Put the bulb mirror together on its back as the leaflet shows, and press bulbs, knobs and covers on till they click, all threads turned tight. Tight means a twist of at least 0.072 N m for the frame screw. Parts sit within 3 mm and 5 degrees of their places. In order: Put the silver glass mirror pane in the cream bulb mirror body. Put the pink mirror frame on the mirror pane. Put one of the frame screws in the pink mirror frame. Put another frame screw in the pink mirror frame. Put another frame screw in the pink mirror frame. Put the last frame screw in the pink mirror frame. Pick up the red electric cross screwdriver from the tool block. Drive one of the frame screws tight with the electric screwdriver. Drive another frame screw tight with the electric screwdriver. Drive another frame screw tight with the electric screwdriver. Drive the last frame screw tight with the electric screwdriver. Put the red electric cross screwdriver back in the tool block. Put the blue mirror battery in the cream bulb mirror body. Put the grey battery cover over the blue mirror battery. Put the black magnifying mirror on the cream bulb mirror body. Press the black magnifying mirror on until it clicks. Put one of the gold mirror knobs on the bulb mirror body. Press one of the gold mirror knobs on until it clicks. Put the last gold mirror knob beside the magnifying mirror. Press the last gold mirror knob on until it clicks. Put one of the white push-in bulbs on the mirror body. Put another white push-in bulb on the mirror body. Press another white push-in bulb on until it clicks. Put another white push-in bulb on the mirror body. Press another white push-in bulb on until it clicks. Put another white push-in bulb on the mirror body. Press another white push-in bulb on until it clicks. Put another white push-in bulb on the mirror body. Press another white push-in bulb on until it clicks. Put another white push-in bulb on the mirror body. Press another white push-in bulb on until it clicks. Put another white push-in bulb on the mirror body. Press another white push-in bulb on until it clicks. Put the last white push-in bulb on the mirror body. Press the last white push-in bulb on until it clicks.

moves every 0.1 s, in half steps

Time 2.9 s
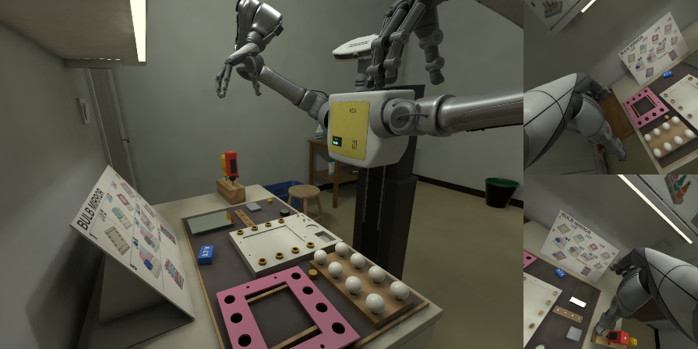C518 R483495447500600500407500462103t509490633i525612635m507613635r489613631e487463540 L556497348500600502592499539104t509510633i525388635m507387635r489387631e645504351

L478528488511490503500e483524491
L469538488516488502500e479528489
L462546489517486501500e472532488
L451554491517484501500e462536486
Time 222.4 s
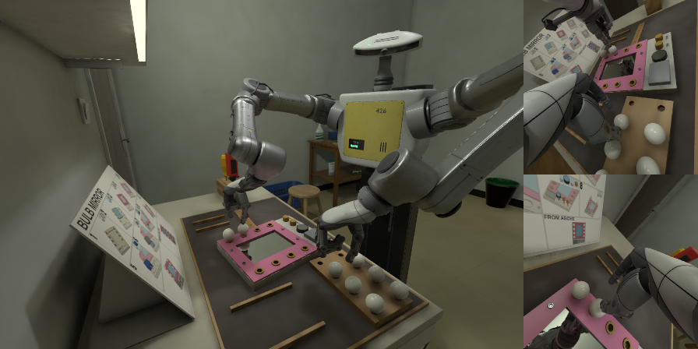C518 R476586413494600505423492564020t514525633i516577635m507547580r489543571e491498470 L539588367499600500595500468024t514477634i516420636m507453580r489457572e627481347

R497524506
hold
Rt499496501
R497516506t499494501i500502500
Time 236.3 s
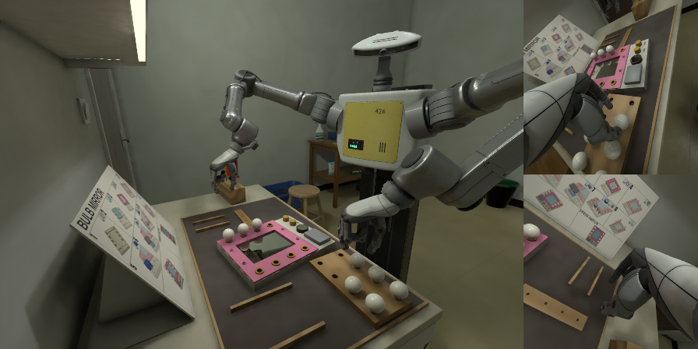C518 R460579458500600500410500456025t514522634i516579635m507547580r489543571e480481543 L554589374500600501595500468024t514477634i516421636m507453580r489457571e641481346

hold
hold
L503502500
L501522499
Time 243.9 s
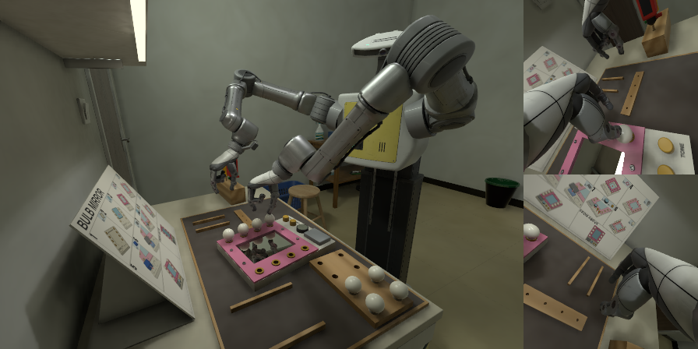C518 R460579458500600500410500456025t514522634i516579635m507547580r489543571e480481543 L495586426492600502594508468021t514475634i516423636m507454580r489457571e578486371

L503526500
L503526500
hold
Lt500500501
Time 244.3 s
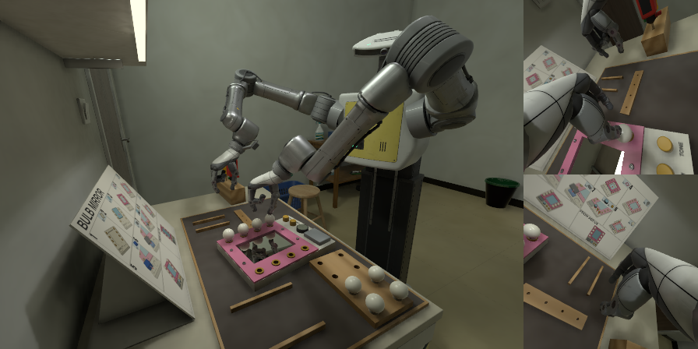C518 R460579459500600500410500456025t514522634i516579635m507547580r489543571e480481543 L496586426493600502594507468021t514476634i516423636m507454580r489457571e577486371

hold
Lt500502501i500498500
L503504500
L503482497
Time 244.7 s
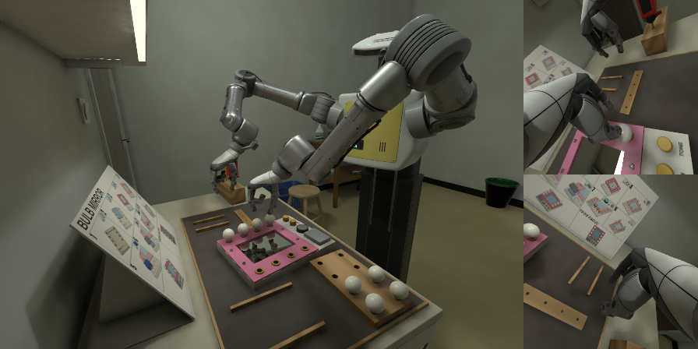C518 R460579459500600500410500456025t514522634i516579635m507547580r489543571e480481543 L496586426494600502594507468022t514476634i516422636m507453580r489457571e577485372

L512474483t500503501
L528478466t500501500
L547492442t500500499e550500456
L558498421500500500500
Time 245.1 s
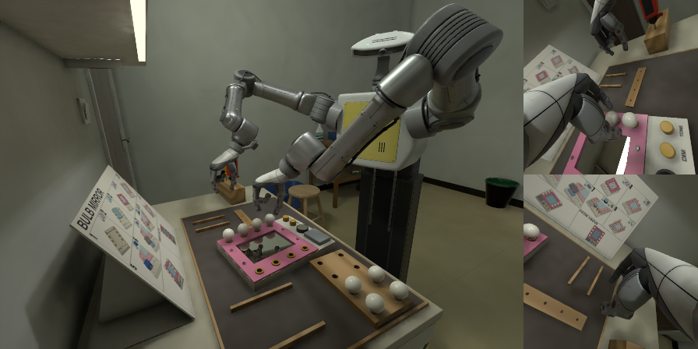C518 R460579459500600500410500456025t514522634i516579635m507547580r489543571e480481543 L502583418492600502594509468024t514478634i516421636m507453580r489457571e584483366

L562500412500500497500
L561500410500500494500
L562500412
L562498412499502496500
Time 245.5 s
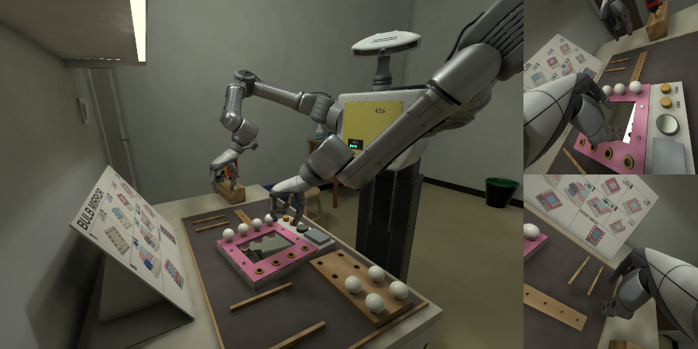C518 R460579459500600500410500456025t514522634i516579635m507547580r489543571e480481543 L514583399494600502594507468024t514478634i516421636m507453580r489457571e600482356

L564500410499500496500
L561498410499500496500
L561500410499500496500
L562500412499500496500
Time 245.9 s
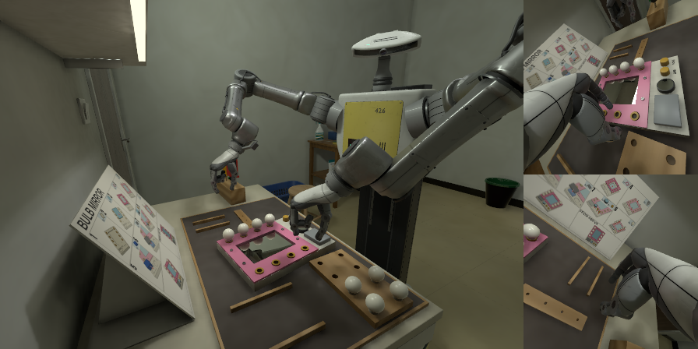C518 R460579459500600500410500456025t514522634i516579635m507547580r489543571e480481543 L527583381496600501594504467024t514478634i516421636m507453580r489457571e616481350

L562500412497500494500
L560498411
L560502411499500496500
L559510414499500496500
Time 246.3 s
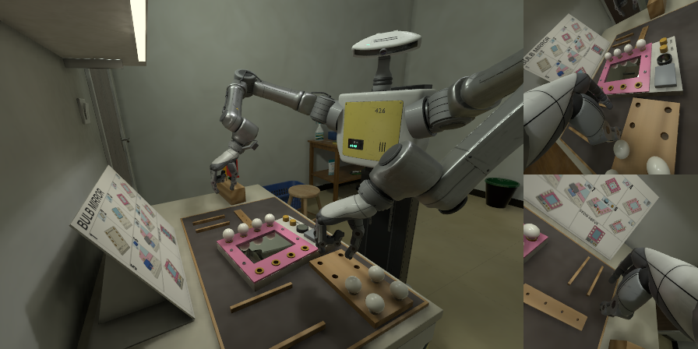C518 R460579459500600500410500456025t514522634i516579635m507547580r489543571e480481543 L539584362498600501595502467024t514478634i516421636m507453580r489457571e629479348

L547520434499500496500
L530526459
L513520482
hold
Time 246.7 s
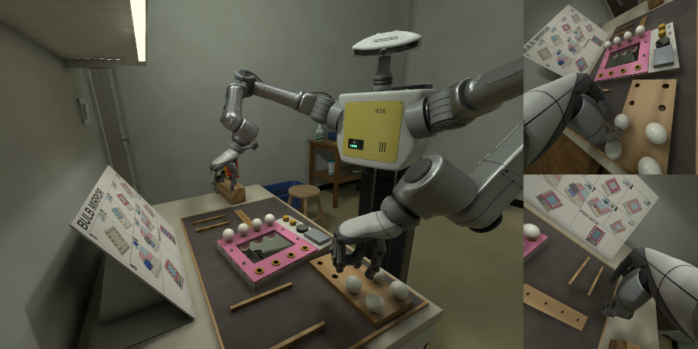C518 R460579458500600500410500456025t514522634i516579635m507547580r489543571e480481543 L545588354500600500595500467024t514478634i516421636m507453580r489457571e634482346

hold
hold
L501498501
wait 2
L500500503
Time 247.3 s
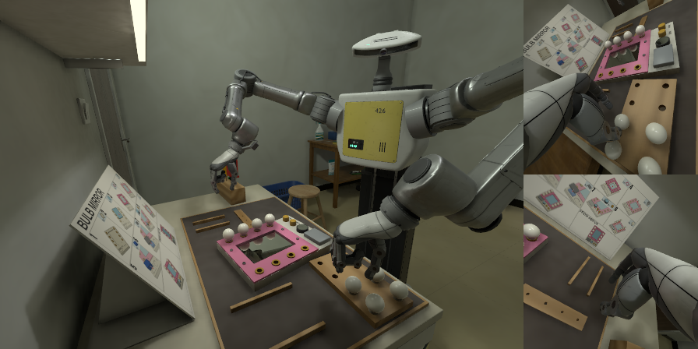C518 R460579458500600500410500456025t514522634i516579635m507547580r489543571e480481543 L545589354500600500595500467024t514478634i516421636m507453580r489457571e634482346

hold
hold
hold
L501520501
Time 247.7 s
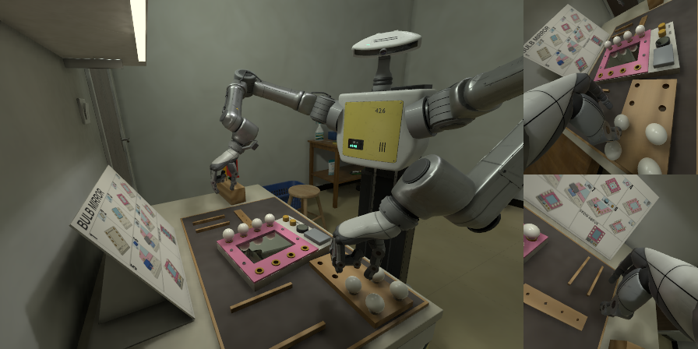C518 R460579459500600500410500456025t514522634i516579635m507547580r489543571e480481543 L544589354500600500595500467024t514478634i516421636m507453580r489457571e634482346

L504542502
L504544502
L503528500
L501514501
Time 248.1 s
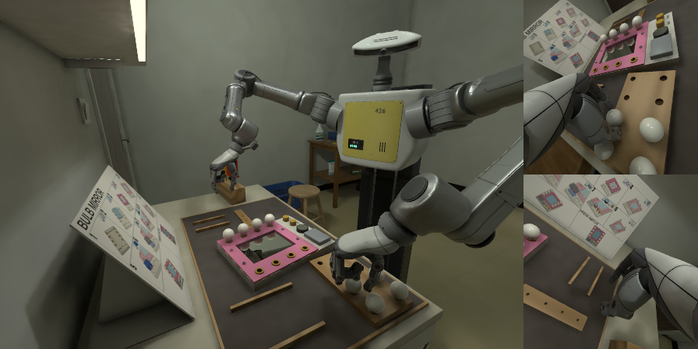C518 R460579458500600500410500456025t514522634i516579635m507547580r489543571e480481543 L545597354500600500595500467024t514478634i516421636m507453580r489457571e633489344

hold
hold
Lt500499501i500502500
Lt501496501i500506500
hold
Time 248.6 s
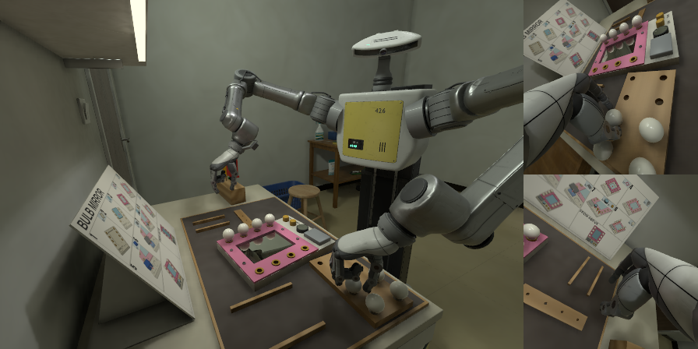C518 R460579459500600500410500456025t514522634i516579635m507547580r489543571e480481543 L544597354500600500595500467024t514478634i517422636m507453580r489457571e633490344

Lt501494500i500506500
Lt500495499i500504499
Lt501486496i501514496m500500498r500500498
L501496501t502477493i503522493m500500496r500500497
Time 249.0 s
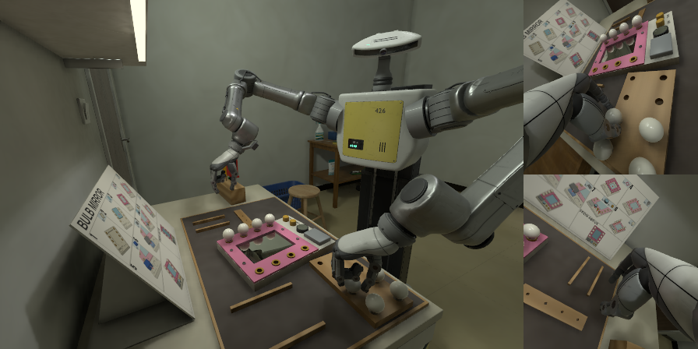C518 R460579459500600500410500456025t514522634i516579635m507547580r489543571e480481543 L544597354500600500595500467016t515473634i516428635m507453580r489457571e633490344

L501486501t502477493i503522493r500500497
L501474501t502477493i504522493m500500497r500500497
L501462501t502477494m500500497r500500497
L499454501t501478494m500500497r500500497
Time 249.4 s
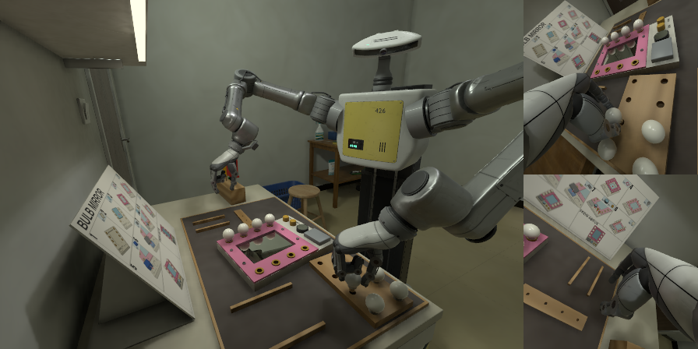C518 R460579458500600500410500456025t514522634i516579635m507547580r489543571e480481543 L544594354500600500595500467014t515472634i517428635m507453576r489457567e634486345

L486458505t501478494m500500497r500500497
L466468513t501480494i501520493m500500497r500499497
L437482521t501481495i501519494m500500497r500499497
L411490528t501482495i501518495m500500497r500499497
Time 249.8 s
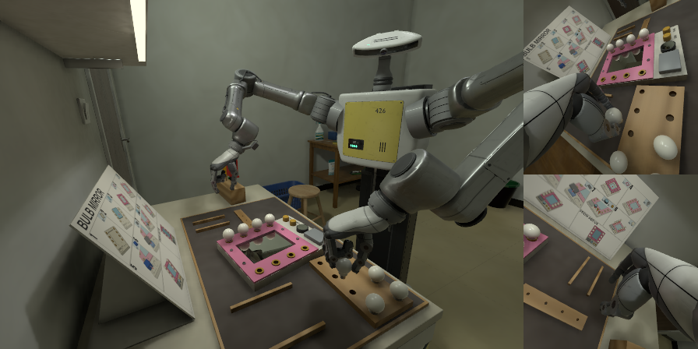C518 R460579459500600500410500456025t514522634i516579635m507547580r489543571e480481543 L537586356500600500595500467015t515472634i516428635m507453571r489456563e627480347

L398496532t501483495i503517495m500499497r500499498
L398496532t501484496i503516496
L398496532t501485496i503515496m500499499r500498499e407518527
L401496532t501485496m500499499
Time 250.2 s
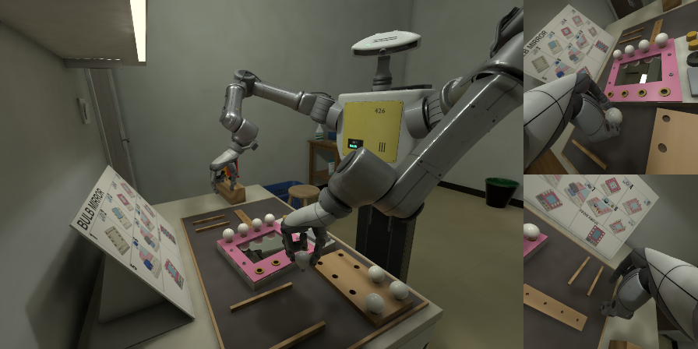C518 R460579459500600500410500456025t514522634i516579635m507547580r489543571e480481543 L516586362501600500594499467015t515472634i517428635m507452568r489454561e608482353

L400500531t501485496
L403504531t501484496i502516495
L424510524t501484496i502517495
L453512517t501483496
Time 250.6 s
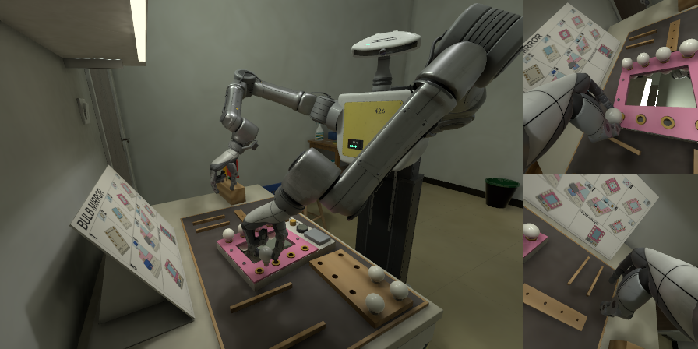C518 R460579459500600500410500456025t514522634i516579635m507547580r489543571e480481543 L497587368501600500594499467016t515472634i517428635m507451567r489453560e590485360

L479508506t501482495i502518495
Lt501482495
Lt501482495i502517495
Lt501483495
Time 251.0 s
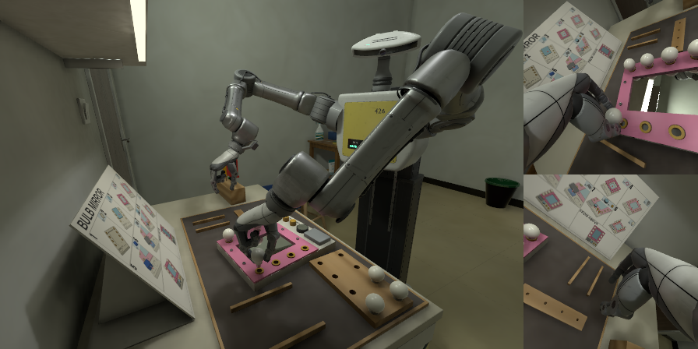C518 R460579459500600500410500456025t514522634i516579635m507547580r489543571e480481543 L494588369500600500595500467016t515472634i517428635m507451567r489453560e588487362

Lt501483496i502516495
Lt501484496
Lt501483496
L504498499t501483495
